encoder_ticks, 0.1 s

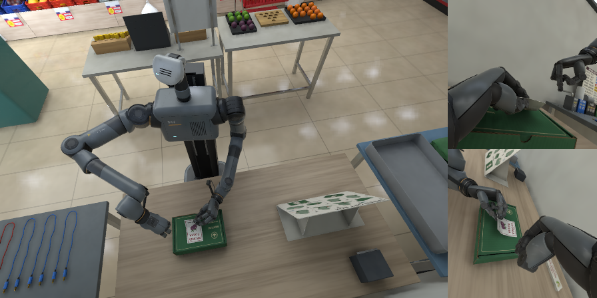R joints 63 75 -71 121 87 -42 -4, 535 -120 965, 0 1 -100, 47 88 1, 0, tips 29 47 84, 24 51 125, 6 44 76, -13 40 72. L joints -20 9 -19 116 111 -14 -54, 493 12 901, 51 -83 -24, -76 -31 -57, 0, tips 17 -39 124, 24 -51 124, 6 -53 125, -14 -42 57. Torso joints 674. Base. Camera 793 172 1975, -55 -1 -83, 4 100 -4
2768,2904,1245,3420,3042,1573,2003,0,29,47,84,24,51,125,6,44,76,-13,40,72,1820,2151,1833,3363,3316,1887,1433,0,17,-39,124,24,-51,124,6,-53,125,-14,-42,57,674,0,0,2048

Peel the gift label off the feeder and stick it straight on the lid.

2769,2897,1245,3415,3046,1571,1995,0,26,45,82,24,46,123,6,44,75,-13,40,67,1820,2151,1833,3363,3316,1887,1433,0,20,-49,121,23,-42,121,6,-50,123,-13,-42,57,674,0,0,2048
